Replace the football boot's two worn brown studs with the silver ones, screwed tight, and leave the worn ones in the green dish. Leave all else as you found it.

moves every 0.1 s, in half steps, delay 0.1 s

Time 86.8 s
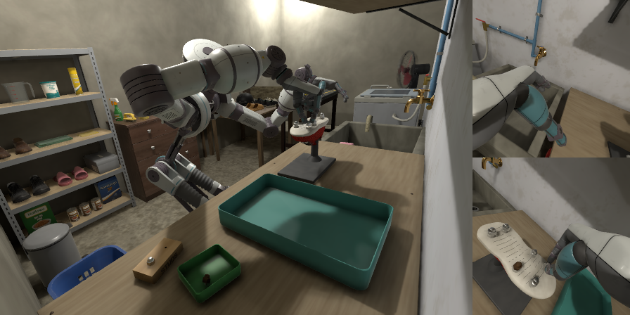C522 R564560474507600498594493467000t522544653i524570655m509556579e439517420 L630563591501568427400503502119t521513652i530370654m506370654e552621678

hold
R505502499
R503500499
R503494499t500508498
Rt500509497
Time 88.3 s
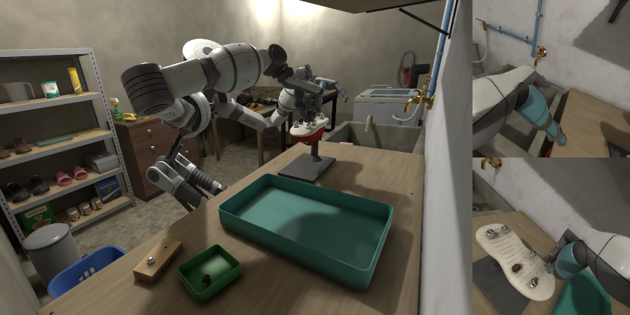C522 R565559474507600498594493467000t521547652i525564654m509555583e439516420 L630563591501568427400503502119t521513652i530370654m506370654e552621678

Rt501506498m500501497
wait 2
Rm500500499
Rt500503499i500499499m500500501
Rt500496500i499507501m500499506
Rt500490501i498515502m500500507
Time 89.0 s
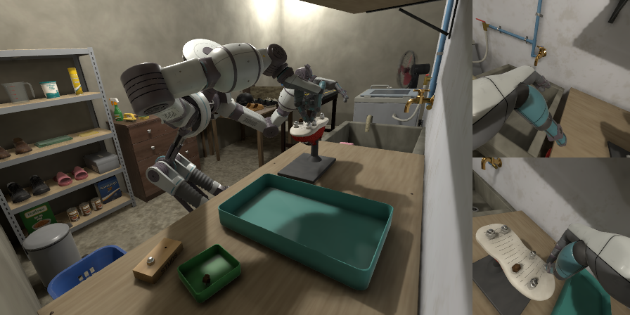C522 R565559474507600498594493467000t521547652i525565654m509555581e439516420 L630563591501568427400503502119t521513652i530370654m506370654e552621678

Rt500488501i498515501m500498510
Rm500499509
Rm500499505
Rt500499500m500501502
hold
R500504500501500503500
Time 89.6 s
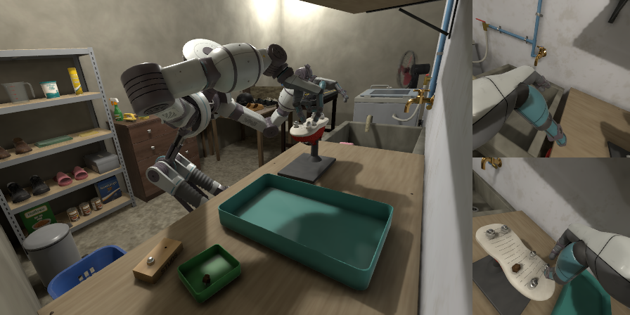C522 R565559474507600498594493467011t521536653i523580655m509554592e439516420 L630563591501568427400503502119t521513652i530370654m506370654e552621678

R499508502501500505500
R501512503502500508500
R501514503504500509500
R500512500502486508500
R501508498501464503500
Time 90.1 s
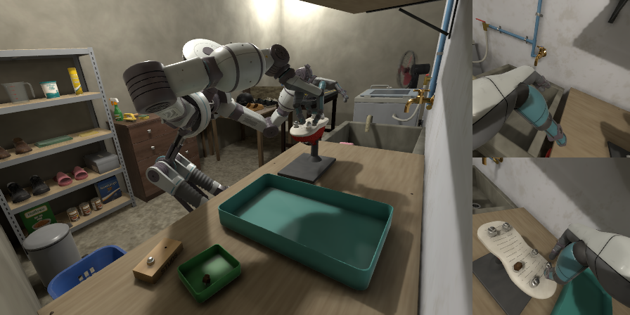C522 R564561474502600500594498467012t521536653i523580655m509555592e441515420 L630563591501568427400503502119t521513652i530370654m506370654e552621678

R499506497500442500500
R499504497500426500500
R501502498500418500500e493538489
R502502501500416500500
R503506499500418500500
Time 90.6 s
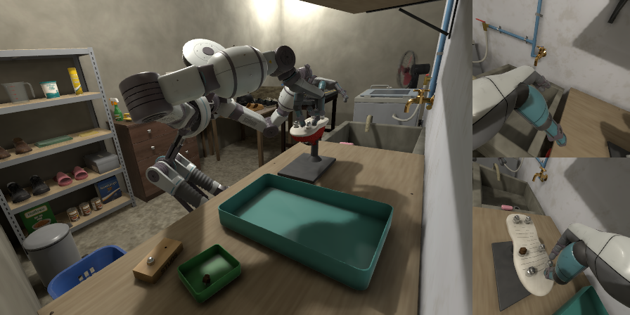C522 R564562474500600499598500518012t521536653i523580655m509555592e438522418 L630563590501568427400503502119t521513652i530370654m506370654e552621678

R503504499503428499500t500502500i500499500
R502502501503452499500t500504500i500497500
R502502501502476501500t500504500
Rt500504500i500496500
Rt500503500i500496500
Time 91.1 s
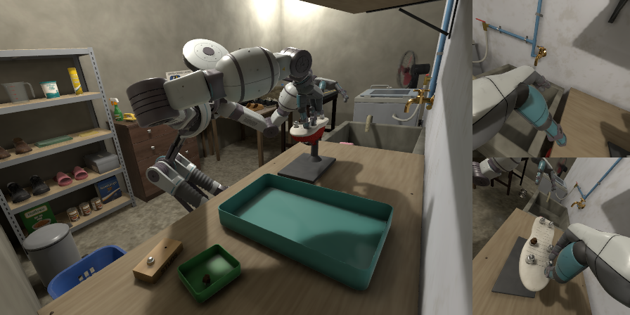C522 R565563474500600500576500565007t521539653i523578655m509555592e442525418 L630563591501568427400503502119t521513652i530370654m506370654e552621678

R500500500500500500500t500499500
Rt500501500i500499500
Rt501504499i501497499m500500498
R500500500500518500500t501509498i501493498m500499496
R498500499500542500500
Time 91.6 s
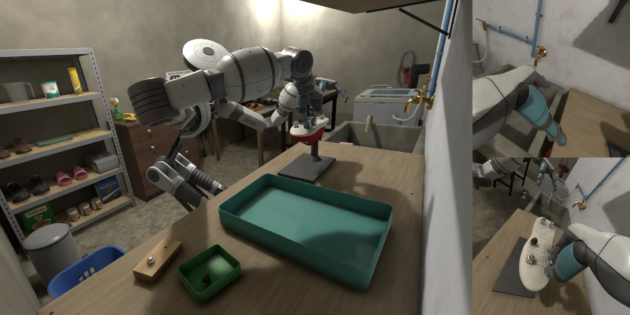C522 R565564474500600500579500562003t521541653i524574654m509554591e442525418 L630563591501568427400503502119t521513652i530370654m506370654e552621678

R497498501500562500500m500500496e473498498
R497500501500574500500i501494498m500500496
R500500500501578498500m500500496
R499498502501580498500t502507498i501493498m500500496
R499500502500582500500m500500496e516464512
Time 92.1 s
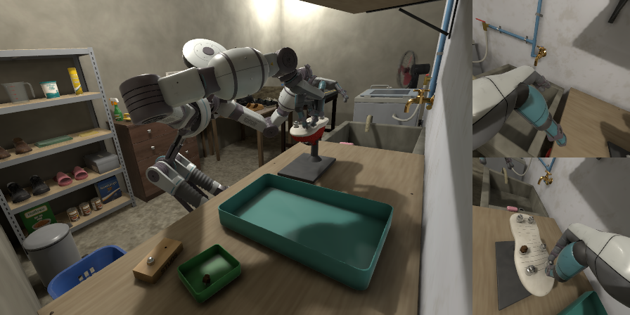C522 R564564474500600501600500503002t520541653i524574654m509554584e438521418 L630563591501568427400503502119t521513652i530370654m506370654e552621678

R499500502497584501500
R499500502497590501500m500500496
R501500503498596499500e562422536
R501500503500602500500
R501500503499606502500m500502499
